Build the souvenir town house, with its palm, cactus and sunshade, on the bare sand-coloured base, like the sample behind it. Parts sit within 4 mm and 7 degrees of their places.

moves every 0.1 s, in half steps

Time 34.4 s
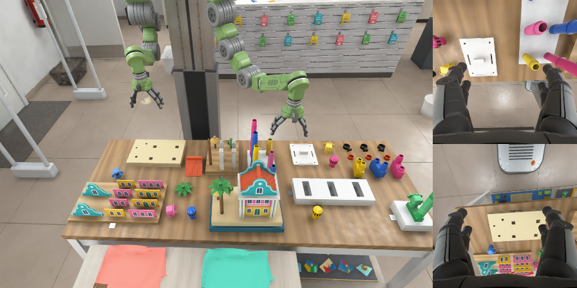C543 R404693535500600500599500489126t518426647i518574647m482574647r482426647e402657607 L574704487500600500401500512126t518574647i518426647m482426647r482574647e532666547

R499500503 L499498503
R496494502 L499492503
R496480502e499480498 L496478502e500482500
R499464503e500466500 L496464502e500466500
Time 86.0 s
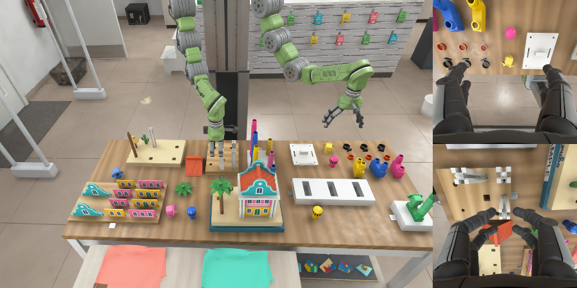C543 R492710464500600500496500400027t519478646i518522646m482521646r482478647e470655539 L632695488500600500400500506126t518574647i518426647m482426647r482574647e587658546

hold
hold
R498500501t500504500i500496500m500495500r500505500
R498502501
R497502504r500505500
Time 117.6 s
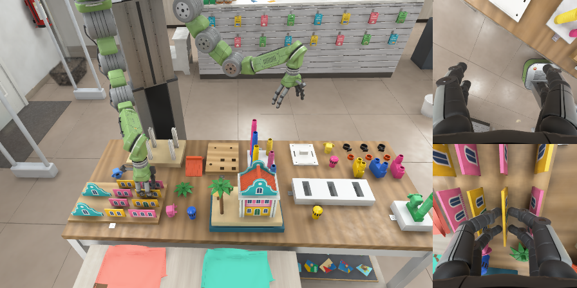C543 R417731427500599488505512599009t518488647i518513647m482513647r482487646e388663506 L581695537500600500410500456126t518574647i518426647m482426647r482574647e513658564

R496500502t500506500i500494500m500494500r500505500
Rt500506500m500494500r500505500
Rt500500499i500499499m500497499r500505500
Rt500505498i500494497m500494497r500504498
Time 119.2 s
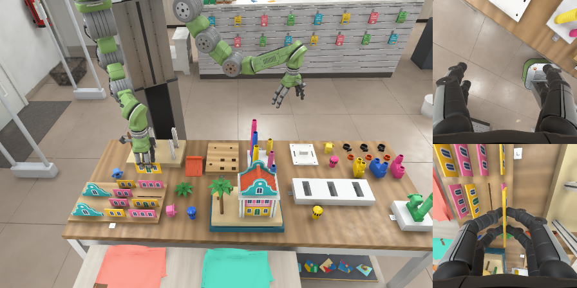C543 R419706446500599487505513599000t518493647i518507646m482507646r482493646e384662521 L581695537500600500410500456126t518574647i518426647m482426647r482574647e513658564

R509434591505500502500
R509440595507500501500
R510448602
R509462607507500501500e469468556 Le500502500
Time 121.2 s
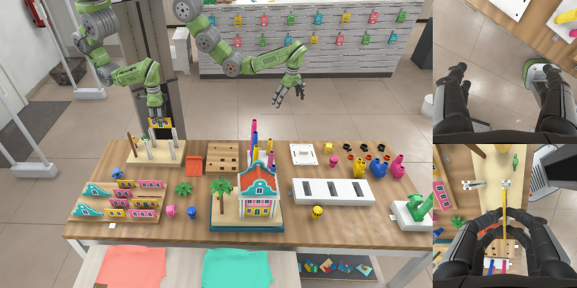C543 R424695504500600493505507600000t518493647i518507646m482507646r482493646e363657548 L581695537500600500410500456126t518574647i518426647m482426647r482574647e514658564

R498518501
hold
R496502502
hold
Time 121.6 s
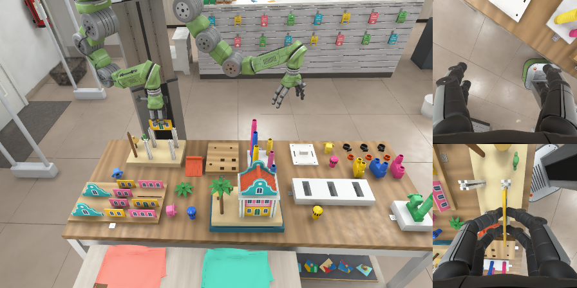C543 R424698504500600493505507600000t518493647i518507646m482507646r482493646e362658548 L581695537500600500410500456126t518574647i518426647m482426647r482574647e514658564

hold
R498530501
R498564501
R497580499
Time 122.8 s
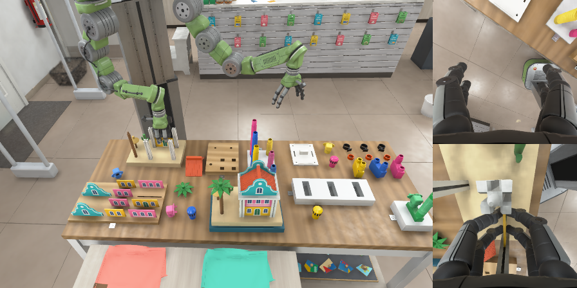C543 R424726504500600493505507600000t518493647i518507646m482507646r482493646e360669550 L581695537500600500410500456126t518574647i518426647m482426647r482574647e514658564

hold
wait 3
R496502500
Rm500477488r500523487
hold
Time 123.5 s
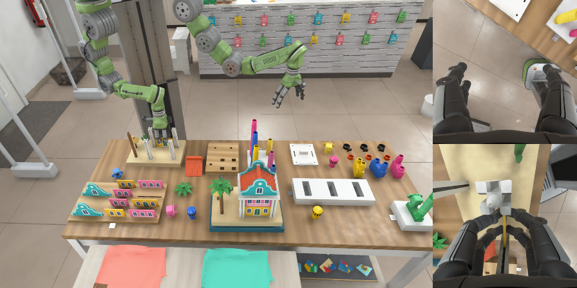C543 R424726504500600493505507600000t518494646i518507646m482507646r482493646e359669550 L581695537500600500410500456126t518574647i518426647m482426647r482574647e514658564

hold
Rt500509496i500487495m500488495r500512495
R497500499t500499500i500499500m500499500r500501500
R496498502i500501500m500501500r500499500
R496498502t500499500i500501500m500501500r500499500
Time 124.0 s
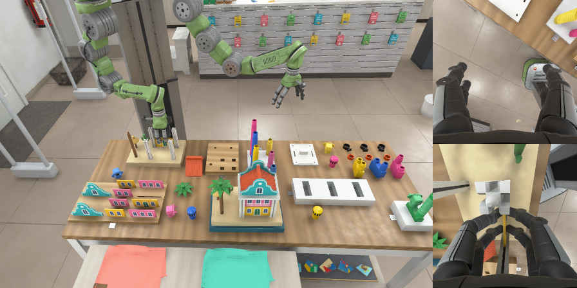C543 R424726504500600493505507600002t518491647i518509647m482509647r482491647e359669550 L581695537500600500410500456126t518574647i518426647m482426647r482574647e514658564

Rt500499499i500502499m500502499r500499499
Rt500498499i500502499m500502499r500498499
Rt500492499i500507499m500507499r500492499
Rt500493500i500506500m500506500r500493500
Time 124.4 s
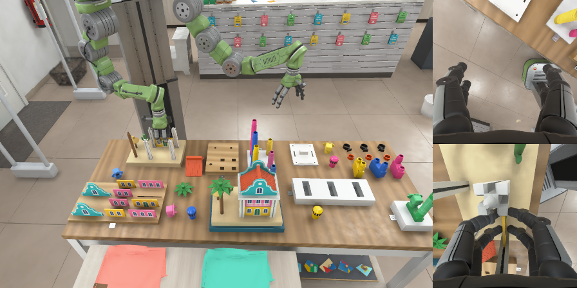C543 R424726504500600493505507600007t518489646i518511646m482511646r482489646e359669550 L581695537500600500410500456126t518574647i518426647m482426647r482574647e514658564

Rr500495501
Rr500499501
hold
R498490501
R498476501
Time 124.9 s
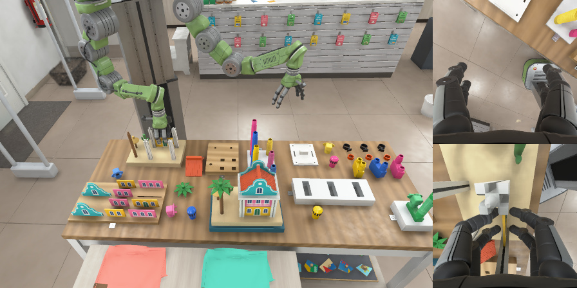C543 R424725504500600493505507600016t518484646i518516646m482515646r482484647e359669550 L581695537500600500410500456126t518574647i518426647m482426647r482574647e514658564

R498462501
R496452497
R494462464498498501500
R492480422
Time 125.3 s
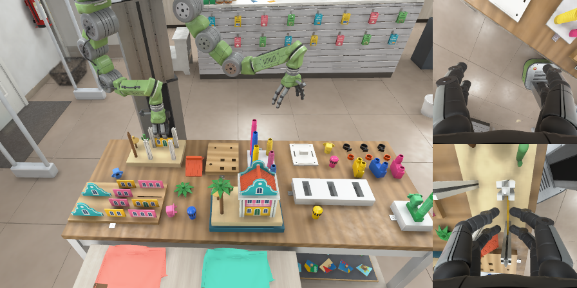C543 R424716501500600492505508600016t518484646i518516646m482516646r482484647e362667549 L581695537500600500410500456126t518574647i518426647m482426647r482574647e514658564

R491494396497500499500
R492502386
R491506384496500500500
R489506385
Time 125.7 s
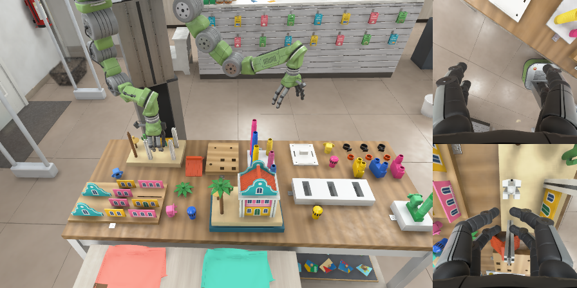C543 R422716476500600491505509599016t518484646i518516646m482516646r482484647e374668541 L581695537500600500410500456126t518574647i518426647m482426647r482574647e514658564

R488508386
R490508387
R489508388496500500500
R484508388
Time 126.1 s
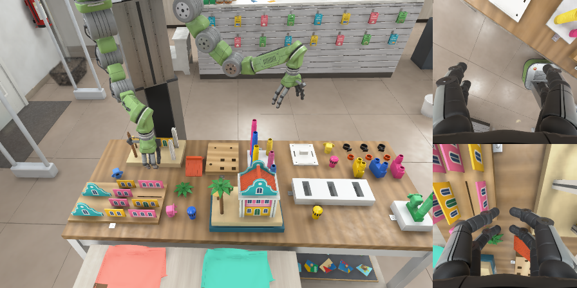C543 R420718451500600490505510599016t518484646i518516646m482516646r482484647e383667524 L581695537500600500410500456126t518574647i518426647m482426647r482574647e514658564

R482510389
R484510388
R485512390496500500500
R485512394
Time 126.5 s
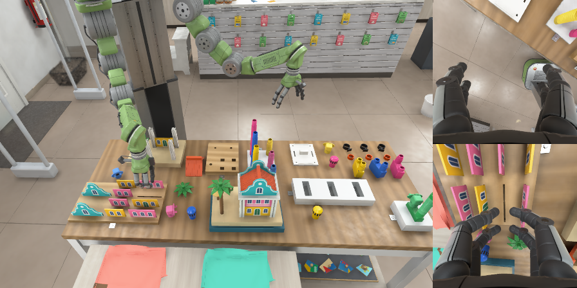C543 R417721426500599490504510599016t518484646i518516646m482516646r482484647e388662505 L581695537500600500410500456126t518574647i518426647m482426647r482574647e513658564

R487512423
R492512456
R498522483
R498532496
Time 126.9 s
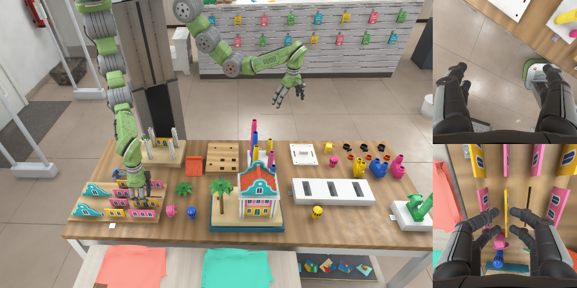C543 R415725414500599489504511599017t518483646i518516646m482516646r482484647e390658494 L581695536500600500410500456126t518574647i518426647m482426647r482574647e513658564

R499534503497500499500
R499528503
R500514500
hold
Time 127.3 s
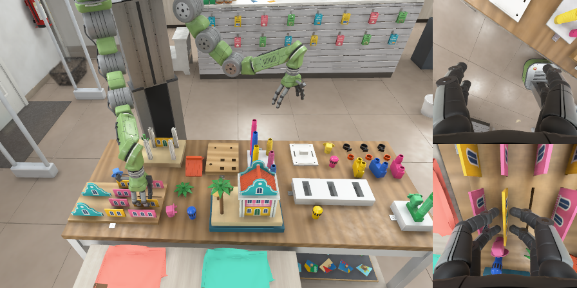C543 R416731414500599488505512599017t518483646i518516646m482516646r482484647e390659494 L581695537500600500410500456126t518574647i518426647m482426647r482574647e513658564

hold
hold
hold
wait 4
R498500501t500504500i500496500m500497500r500504500
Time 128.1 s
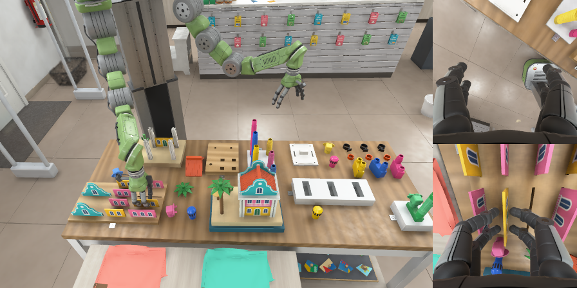C543 R416731414500599488504512599017t518483646i518516646m482516646r482484647e390659494 L581695537500600500410500456126t518574647i518426647m482426647r482574647e513658564

R499502503500502500500m500496500r500505500
Rt500505500i500496500r500505500
Rt500505500i500496500m500496500r500505500
Rt500504500i500496500m500496500r500505500
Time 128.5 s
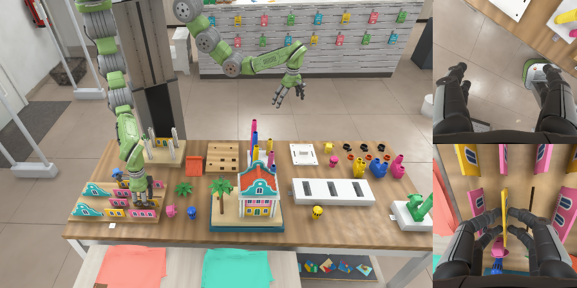C543 R416731414500599488505512599007t518489646i518512646m482512646r482489647e390659494 L581695537500600500410500456126t518574647i518426647m482426647r482574647e513658564

Rt500504500i500496500m500496500r500505500
Rt500504500i500495500m500496500r500505500
Rt500502500i500500501m500501500r500501500
R496498502t500505497i500491496m500491496r500510495
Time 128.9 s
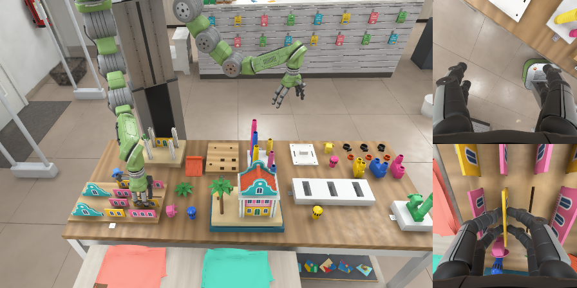C543 R416731414500599488505512599002t518492647i518510647m482510647r482492648e390659494 L581695537500600500410500456126t518574647i518426647m482426647r482574647e513658564

R496490502t500511494i500482490m500482491r500518490
R498480501t500516491i500475485m500475486r500524485
R498468501t500515492i500477487m500477487r500523487
R498458508
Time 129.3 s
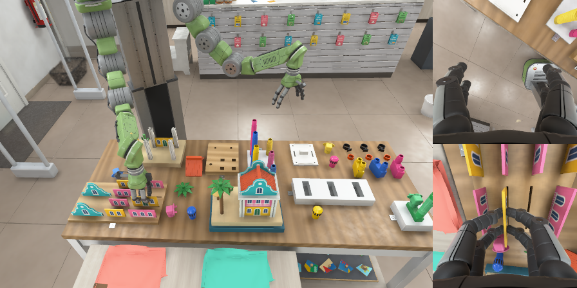C543 R416726415500599488505512599000t518493646i518508646m482508645r482494646e390659495 L581695537500600500410500456126t518574647i518426647m482426647r482574647e514658564

R501446538m500478488
R505438572
R508438594503500501500
R510438602504500500500
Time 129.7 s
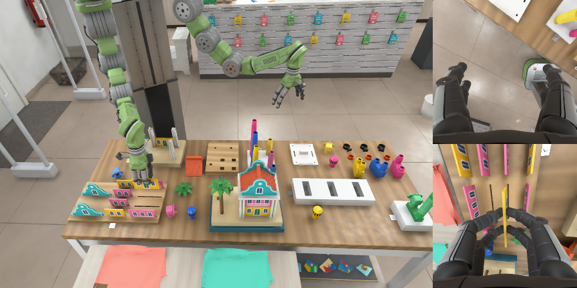C543 R417713430500599488505512599000t518493646i518508646m482508645r482494646e388661507 L581695537500600500410500456126t518574647i518426647m482426647r482574647e514658564

R510440602
R508444598504502500500
R508444598505502502500
R508444598e482476555 Le501500497
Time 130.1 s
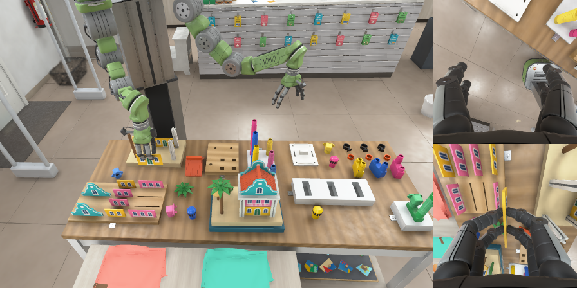C543 R420700452500599489506511599000t518493646i518508646m482508645r482494646e384661521 L581695537500600500410500456126t518574647i518426647m482426647r482574647e514658564

R509454604506500499500
R509466609
R509476607505502502500
R506484599505502502500e468482550
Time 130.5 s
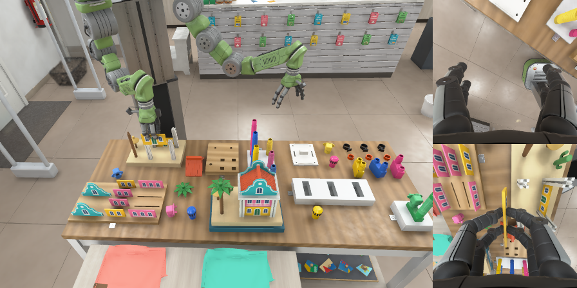C543 R422693472500600491507509599000t518493646i518508646m482508645r482494646e378658535 L581695537500600500410500456126t518574647i518426647m482426647r482574647e514658564

R503496569504500500500e475486534
R500506534e488496516
R498506513
R497502504
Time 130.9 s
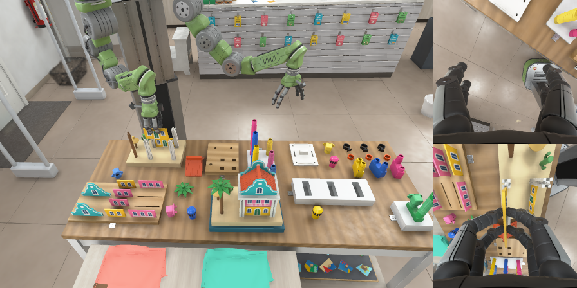C543 R423693482500600492507508599000t518493646i518508646m482508645r482494646e374656540 L581695537500600500410500456126t518574647i518426647m482426647r482574647e513658564

hold
R496500502502500499500
hold
hold
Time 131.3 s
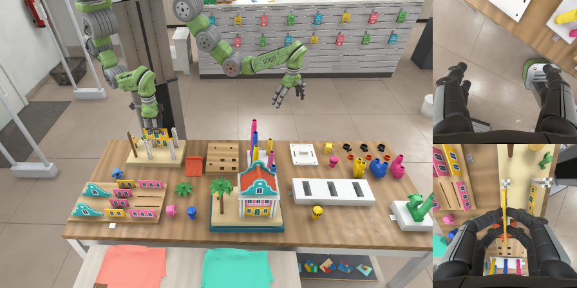C543 R423693482500600493507507600000t518493646i518508646m482508645r482494646e374656540 L581695537500600500410500456126t518574647i518426647m482426647r482574647e513658564

R496502502
R496504502
R496510502
R498516501498500501500
